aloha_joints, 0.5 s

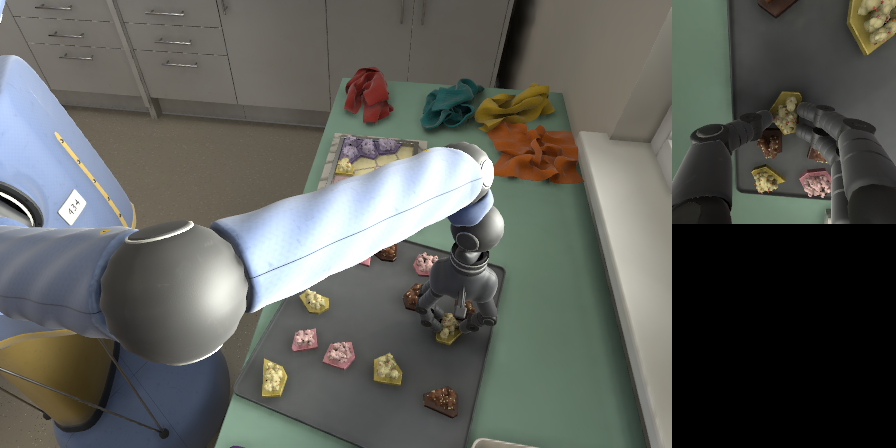R joints 121 32 -129 88 -70 27 -15, 870 -291 39, 0 0 -100, -91 40 0, 31, tips 0 -27 176, 15 26 178, -15 27 178. Torso joints 465. Base. Camera 634 -766 835, 3 69 -73, 100 -8 -3
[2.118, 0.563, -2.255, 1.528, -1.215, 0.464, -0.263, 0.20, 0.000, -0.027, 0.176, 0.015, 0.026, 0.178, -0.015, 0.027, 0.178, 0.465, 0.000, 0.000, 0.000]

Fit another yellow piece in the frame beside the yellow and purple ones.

[2.176, 0.530, -2.234, 1.518, -1.268, 0.533, -0.367, 0.10, 0.000, -0.020, 0.174, 0.015, 0.019, 0.176, -0.015, 0.021, 0.177, 0.465, 0.000, 0.000, 0.000]
